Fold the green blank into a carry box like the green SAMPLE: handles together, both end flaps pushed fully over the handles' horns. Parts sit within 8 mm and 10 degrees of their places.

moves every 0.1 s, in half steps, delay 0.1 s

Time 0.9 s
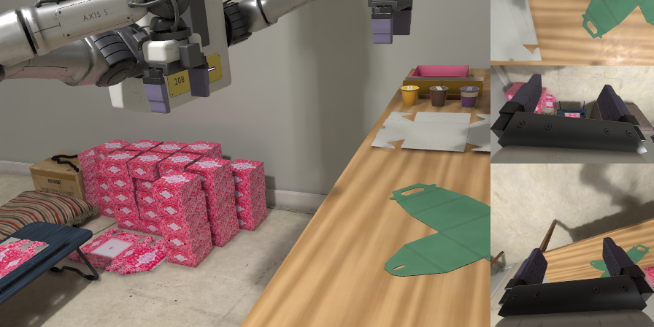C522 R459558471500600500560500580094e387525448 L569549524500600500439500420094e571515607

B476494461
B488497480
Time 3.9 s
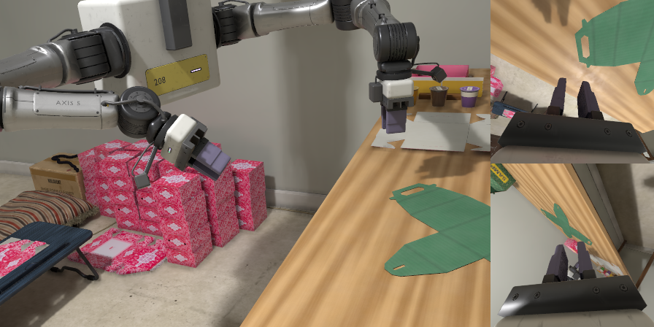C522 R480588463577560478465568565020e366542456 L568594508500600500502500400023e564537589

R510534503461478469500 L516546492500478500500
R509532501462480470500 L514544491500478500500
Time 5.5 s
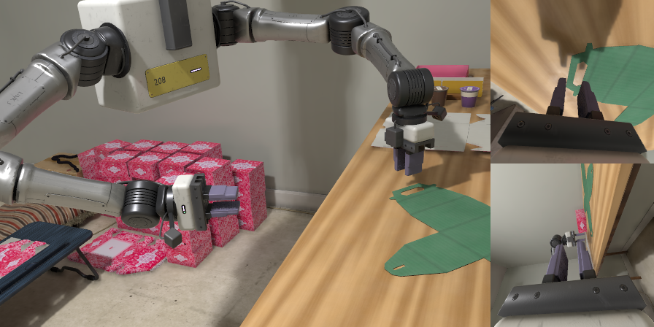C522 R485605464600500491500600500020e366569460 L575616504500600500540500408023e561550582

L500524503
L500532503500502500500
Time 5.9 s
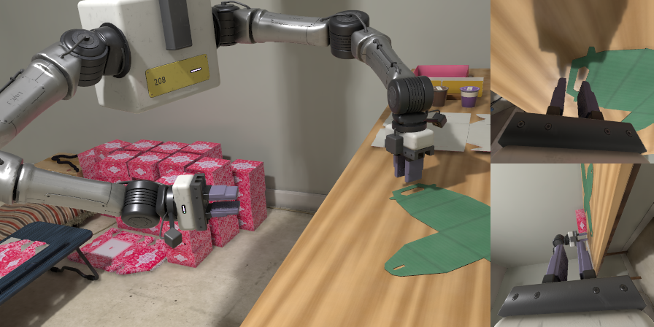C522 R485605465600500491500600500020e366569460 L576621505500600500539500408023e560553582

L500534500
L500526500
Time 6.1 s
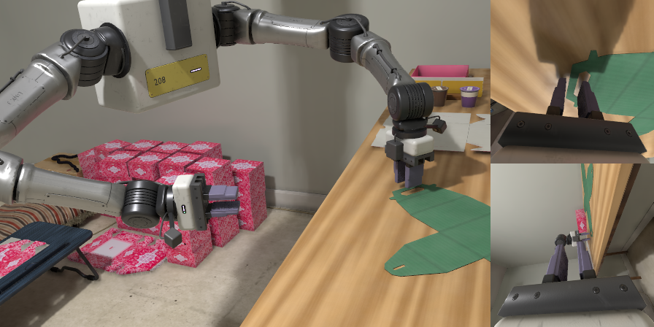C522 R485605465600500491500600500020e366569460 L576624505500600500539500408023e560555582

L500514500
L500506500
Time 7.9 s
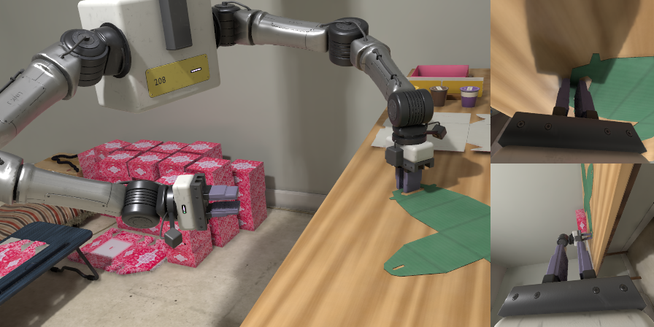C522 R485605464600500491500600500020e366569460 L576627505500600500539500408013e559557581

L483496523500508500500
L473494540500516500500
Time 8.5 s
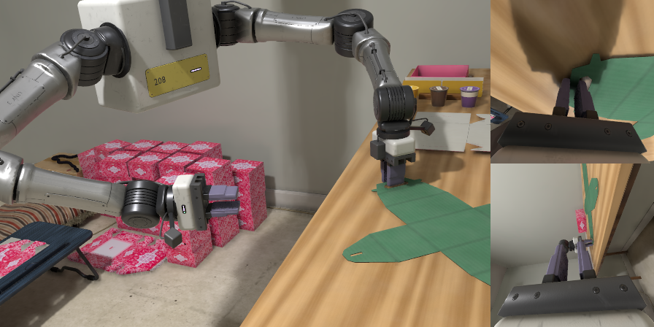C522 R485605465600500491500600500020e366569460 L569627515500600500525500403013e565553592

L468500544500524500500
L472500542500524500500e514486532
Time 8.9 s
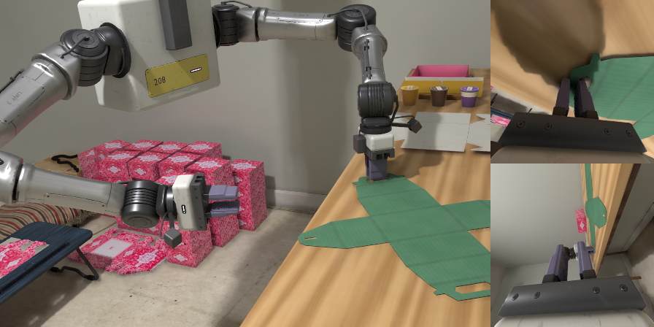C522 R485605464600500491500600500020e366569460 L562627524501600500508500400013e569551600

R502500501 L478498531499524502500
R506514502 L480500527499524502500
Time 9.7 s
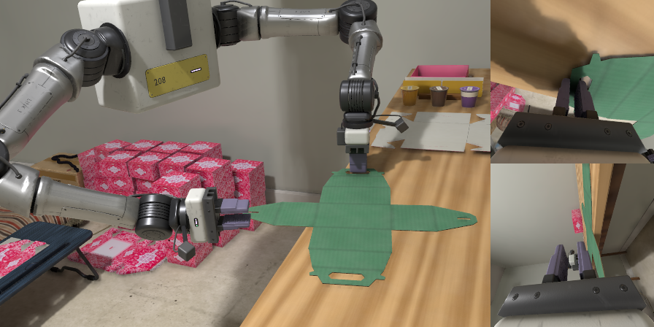C522 R490615467600500491500600500020e373576459 L554627535500600500473500404013e571549608

R525550516 L492500507500520500500
R521540513 L495500504500516500500
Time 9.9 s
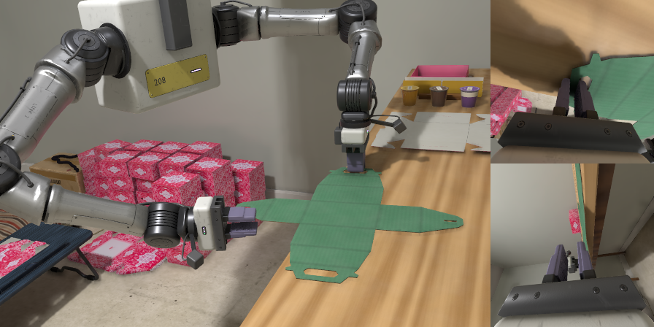C522 R493620469600500491500600500020e376580460 L554627536500600500465500406013e571549609

R514528508500502500500 L497500500500512500500
R505514504
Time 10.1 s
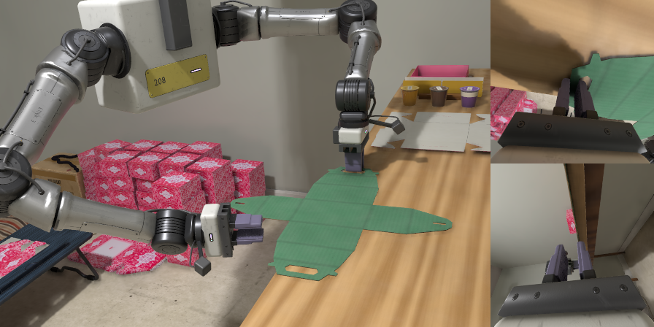C522 R495625470600500491500600500020e380584461 L553627536500600500459500409013e571549610

hold
L500500500
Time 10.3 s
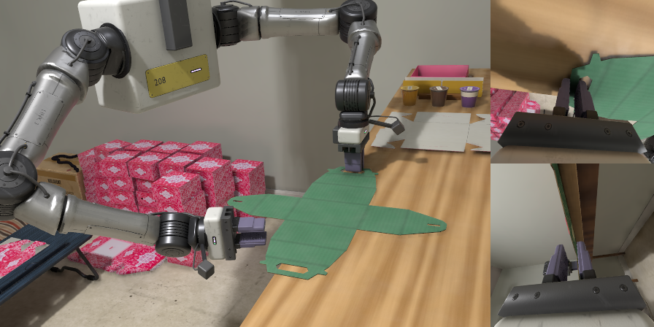C522 R496626471599500490500600500020e381585461 L553627536500600500457500410013e571549609

hold
hold
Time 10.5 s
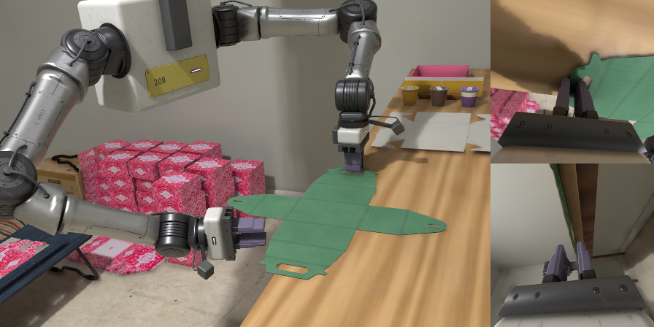C522 R496627471599500490500600500020e381585461 L553627536500600500457500410013e571549609

hold
R520500497
R541500495
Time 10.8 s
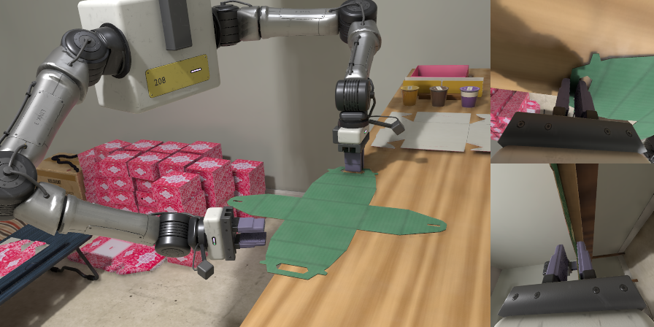C522 R496627471599500490500600500020e381585461 L553627536500600500457500410013e571549609

R555500496e548510495
R554500495
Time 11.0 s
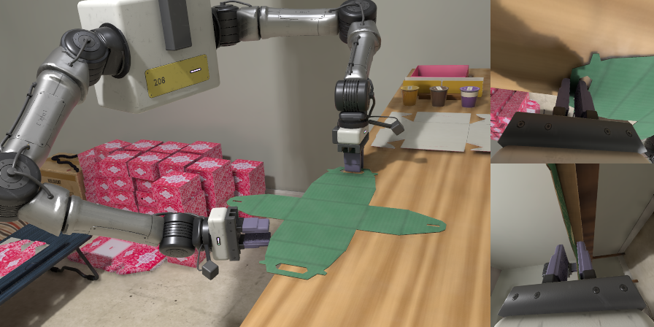C522 R499627470599500490500600500020e384587461 L553627536500600500457500410013e571549609

R541500495
R525502496500500500480 L497500500500500500510
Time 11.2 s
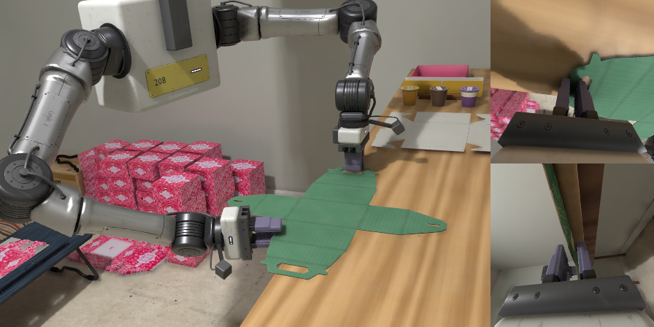C522 R504627470599500490500600500020e389587460 L553627536500600500457500410013e571549609

R511502498
hold
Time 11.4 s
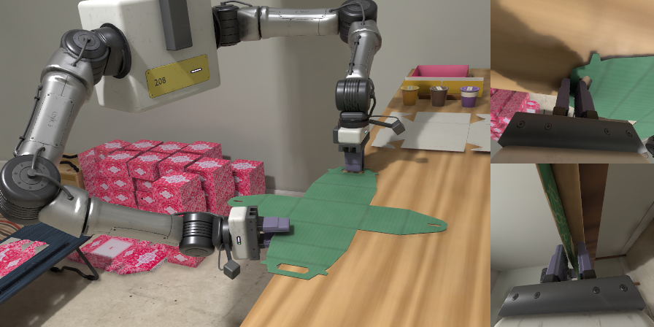C522 R508627470599500490500600500020e391588461 L553626536500600500457500410013e571549609

hold
hold
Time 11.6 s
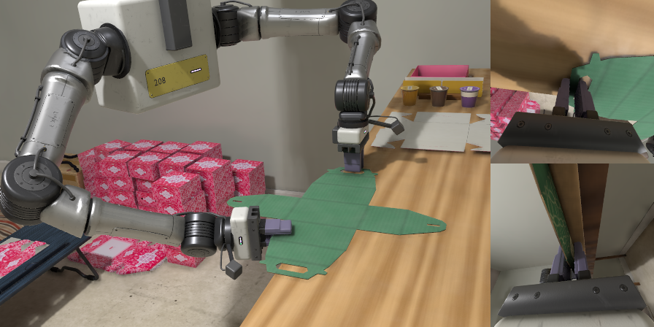C522 R509627469599500490500600500011e392588461 L553627536500600500457500410013e571549609

hold
L502498501497500500500
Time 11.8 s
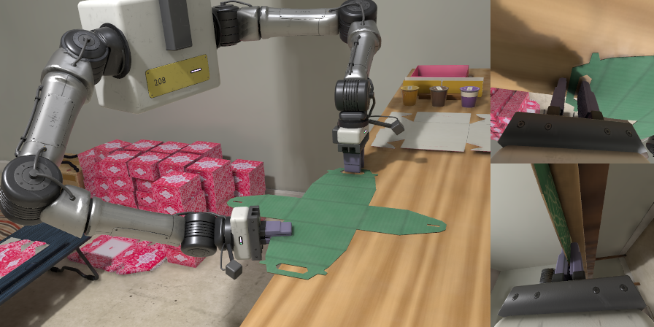C522 R509627470599500490500600500001e392588461 L553627536500600500457500410023e571549609

L506480509489500505500
L513460519480500510518
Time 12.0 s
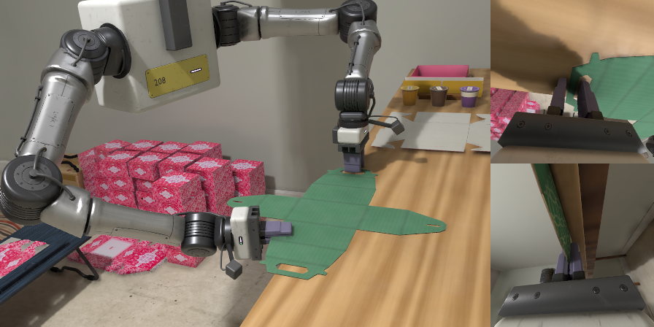C522 R509627469599500490500600500001e392588461 L553626536500600500457500410023e572549610

L520450527464500518500
L523448527451500523500e508498625
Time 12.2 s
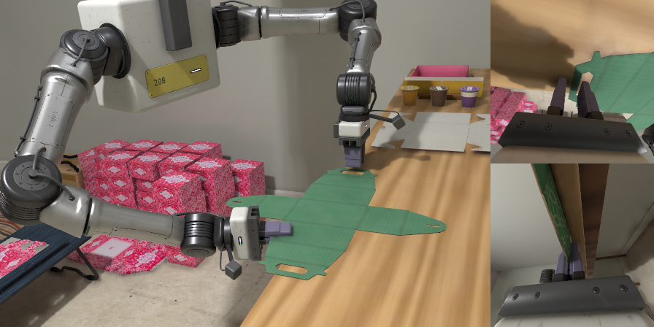C522 R508627469599500490500600500001e392588461 L554623538497600493457492410023e573548616

R502496501504500498500 L519448514444500526500
R504490498511500495500 L515446496443500527500
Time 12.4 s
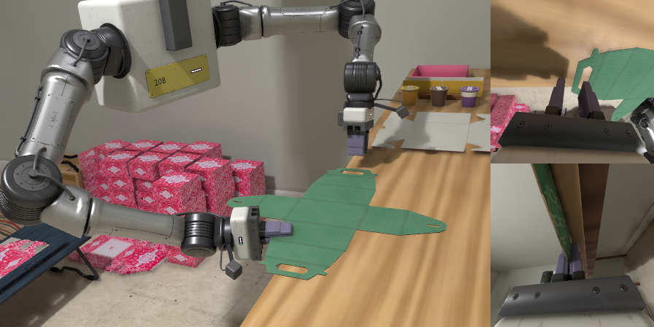C522 R509627469599500490500600500001e392588461 L556617541489596476458474413030e574548629

R509482494519500491500 L511448485442502529500
R512478494523500489500 L510446483442502529500
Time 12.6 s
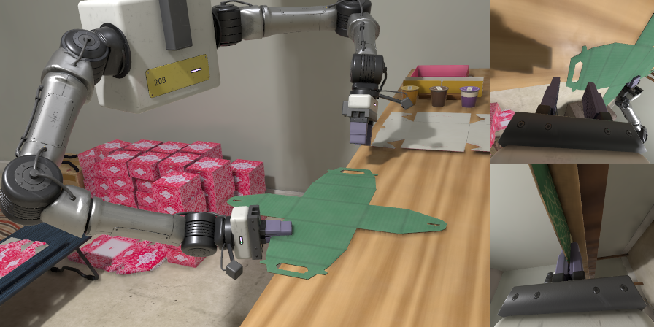C522 R509626470599499490501600504001e392588461 L558612541480588457462453421041e573550639

R512478497524500488500 L512444487443500527500
R512482497524500488500 L514442488446498527500
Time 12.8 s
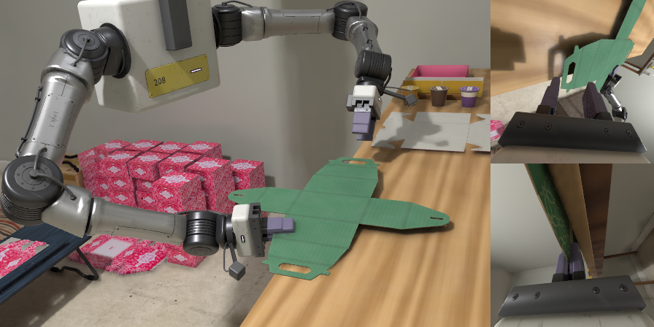C522 R510624469599496490505599512001e392589461 L559606539471575440467434433041e572553646

R512484497524500488500 L511446488448500527500
R511486495524500488500 L510452490452500525500
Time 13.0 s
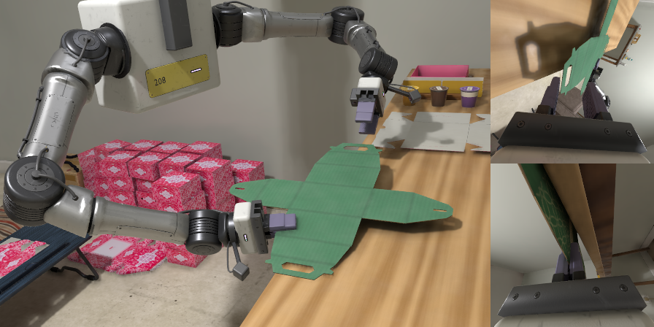C522 R511622469599493489509598520001e393589461 L560600538465559427475419447041e570558652

R510490497519500491500 L509464491461500519500
R506496499512500494500 L506474495472500512500
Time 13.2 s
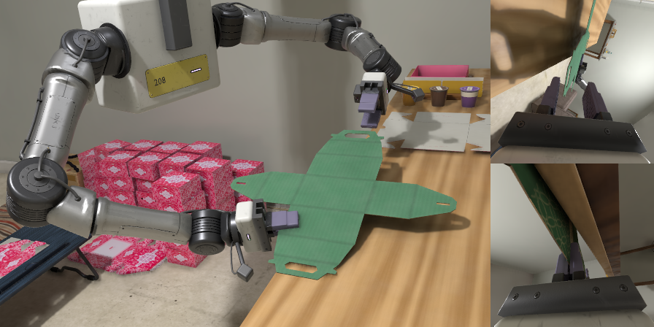C522 R512621468599490489513596526001e394590461 L561596537461546420480411459041e568563655

R503498500507500498500 L502486497485500507500
hold
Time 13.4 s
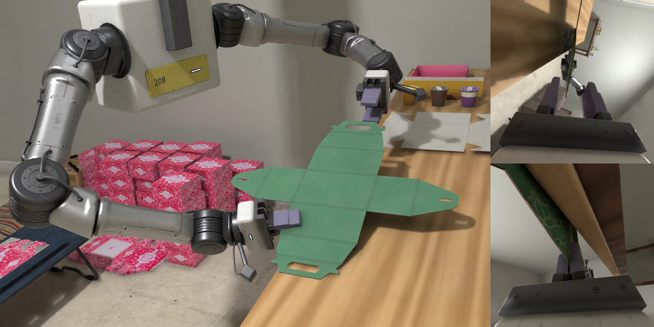C522 R513620468598488488516593533001e395591462 L562592536459531414486405472041e567567656

L498498499499500502500
hold
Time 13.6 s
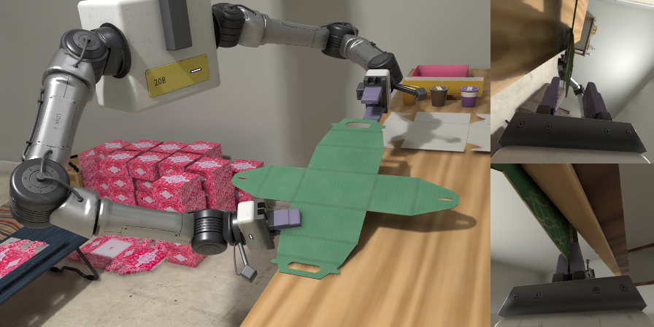C522 R513620468598488488516593534001e395591462 L563591536459529414487404474041e567568656

hold
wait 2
L498502499
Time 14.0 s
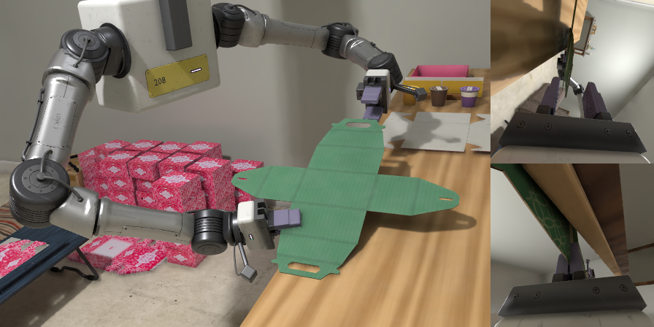C522 R513620468598488488516593534001e395591462 L562591536459528413488404474041e567569656

hold
L498502499
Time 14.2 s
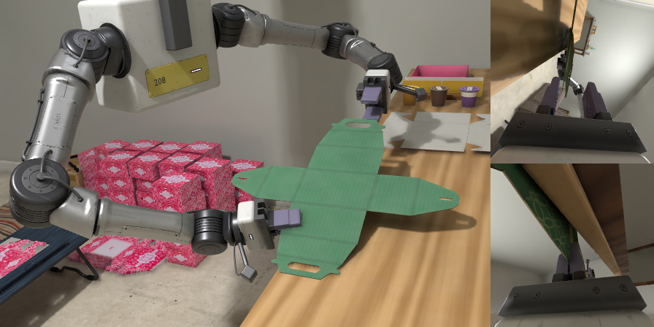C522 R513620468598488488516593534001e395591462 L562591536459528413488404474041e567569656

hold
hold
L490510480504500498490
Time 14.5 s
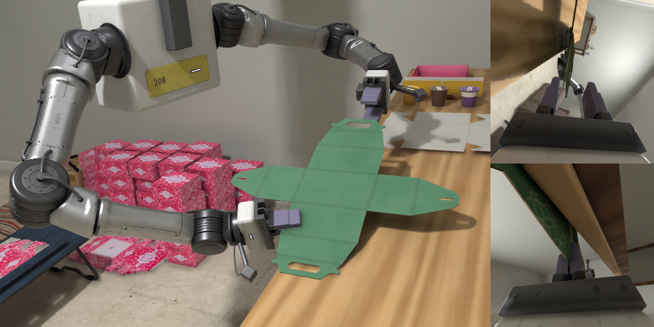C522 R513620468598488488516593534001e395591462 L562591536459528413488404474041e567569656

L481520461505500496478e511496461
L475524447504502498500
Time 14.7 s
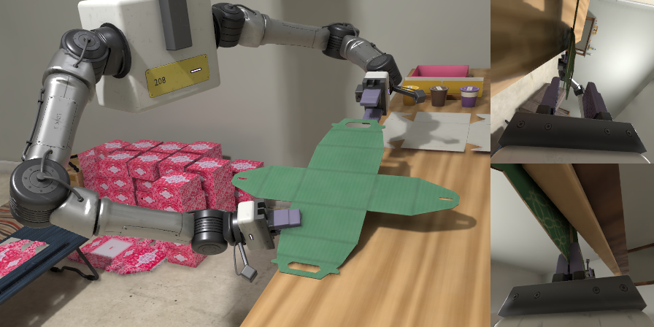C522 R514620468598488488516593534001e395591462 L561593534459530414487405473041e567569655

L476522445
L479518455
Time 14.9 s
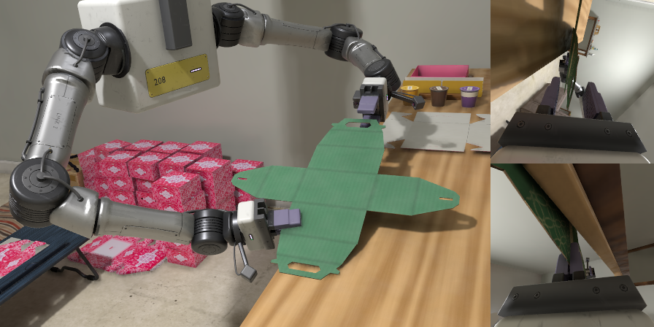C522 R513620468598487488516593534001e395591462 L558595528458531415486405472041e568569649

L484512468
L492506484
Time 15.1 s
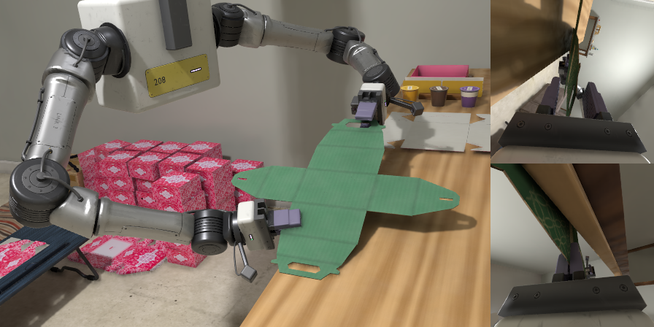C522 R513620468598488488516593534001e395591462 L556597524458531415486405472041e569570644

hold
L500500500500498500466
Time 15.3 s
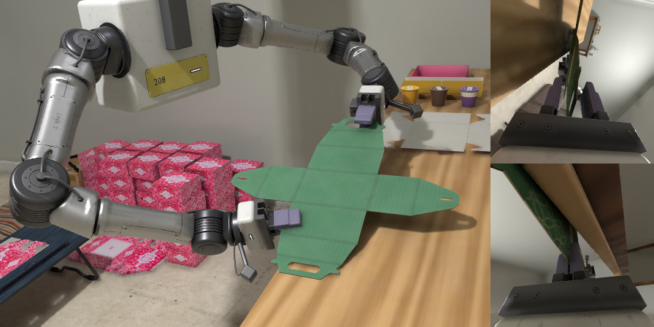C522 R513620468598488488516593534001e395591462 L555597522458531415486405472030e569571642

hold
hold
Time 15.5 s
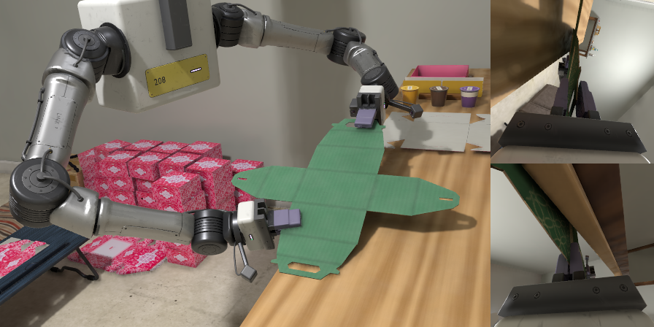C522 R513620468598488488516593534001e395591462 L555597522459531414487405472012e569571642

hold
hold
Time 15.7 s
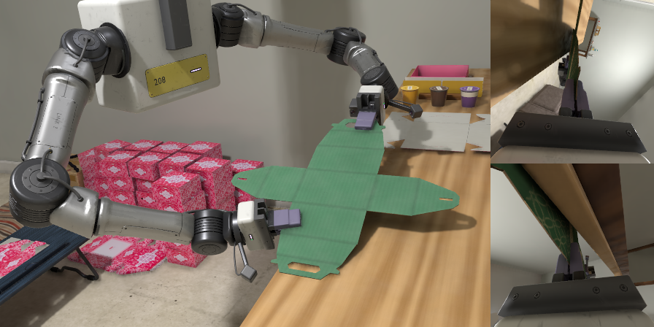C522 R513620468598488488516593534001e395591462 L555597522459531414487405472001e569571642

R500500500497500500500 L500502500503502500500
R500498500486500505500 L500506500515502493500
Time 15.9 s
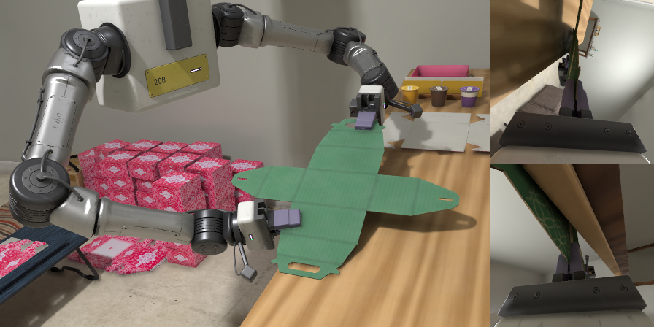C522 R513620468598488488516593533001e395591462 L555597522459531414487405472001e569571642

R500494497475500511500 L499510502527502487500
R501492496467500515500e495476486 L500510500532500484500
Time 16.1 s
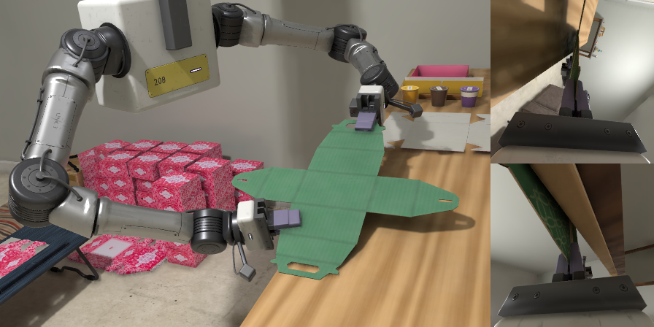C522 R513620468599490488513595528001e395590462 L555598522460538417484408466001e570569642

R501492496464500518500 L500512497535500483500e517420463
R500496497464500518500 L496508495536502484500e513420455
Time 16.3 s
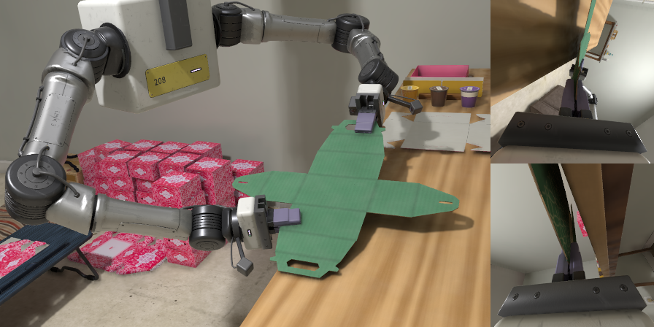C522 R513619468599494489508599515001e394588460 L555600522463550422478413455001e572561639

R500496500464500518500 L494502491537502483500
R502498501464500518500 L491500489539502481500
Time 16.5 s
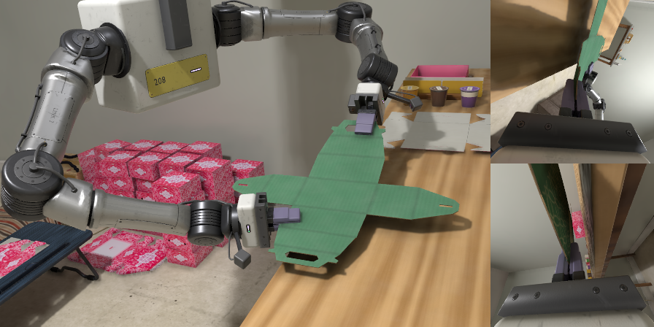C522 R513619467599498490503600506001e394586459 L555600522465559427475419447001e573553635

R502500501463500517500 L492498484539502481500
R502504501461500519500 L490498480541502481500
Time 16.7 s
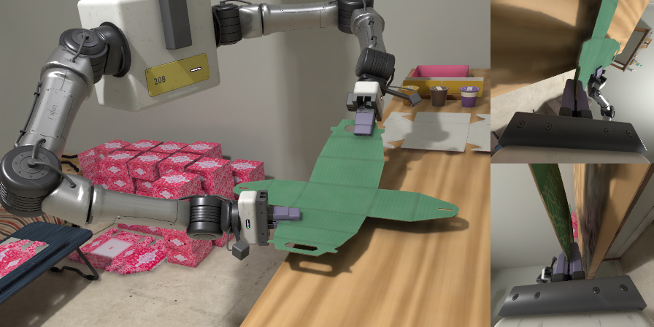C522 R513618468599504490495599489001e394583458 L555600521471573438469431434001e574545629

R502506504460500520500 L488498476544502480500e486436411
R502508504460500520500 L484496471545500479500e478434402
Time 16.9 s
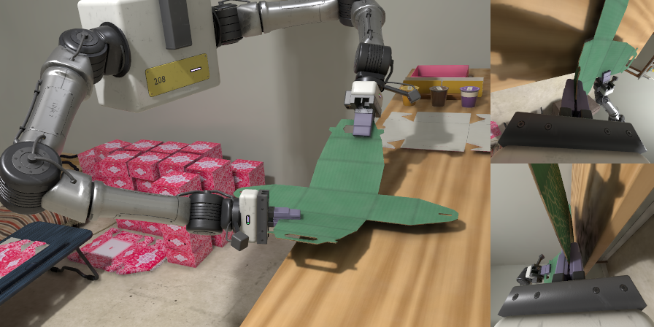C522 R513619468599509489488596476001e395581457 L554600518476583450464444425001e573539622

R504508505460500520500 L482494467545500479500
R504506505461500519500 L482492464545502479500
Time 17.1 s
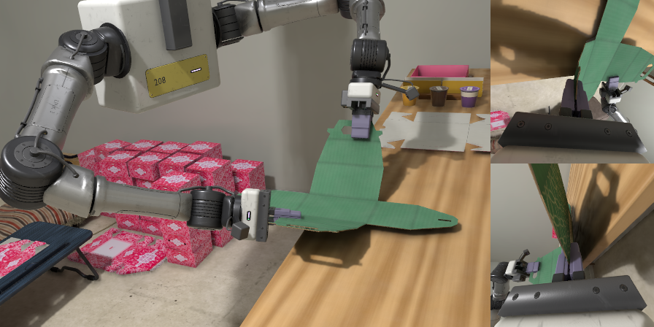C522 R513620468598514487482591462001e396578456 L552599515483592464461460417001e571532612

R504502505464500518500e529460487 L481490461543502479500
R504498505465500517500 L478488459537502483500
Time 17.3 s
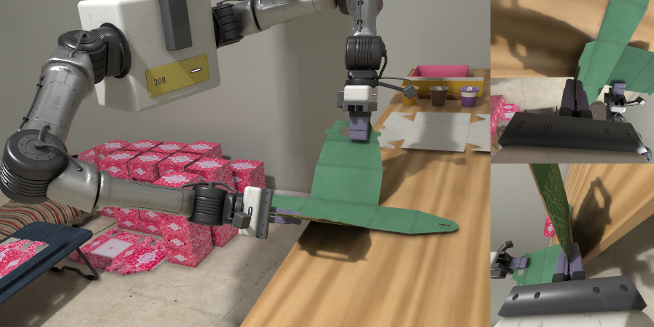C522 R514620469597519485476583450001e399575455 L551599512490597479458477412001e567527601

R505496506467500518500 L477490456529500487500
R506496509469500515500 L474494454521500491500
